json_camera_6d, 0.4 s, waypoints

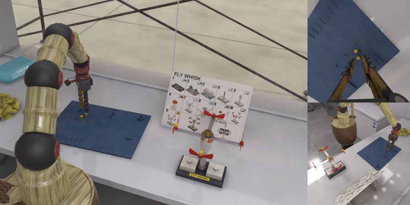R -368 20 1791, -4 83 55, -50 -50 71, 27. Base. Camera 1094, 4 -83 -55
{"arm": {"position": [-0.368, 0.020, 1.791], "rotation": [-0.866, 0.248, -0.433, -0.498, -0.498, 0.710], "gripper": 0.027}, "base": [0.000, 0.000, 0.000]}

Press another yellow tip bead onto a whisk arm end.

{"arm": {"position": [-0.367, 0.025, 1.794], "rotation": [-0.867, 0.247, -0.432, -0.497, -0.497, 0.712], "gripper": 0.027}, "base": [0.000, 0.000, 0.000]}
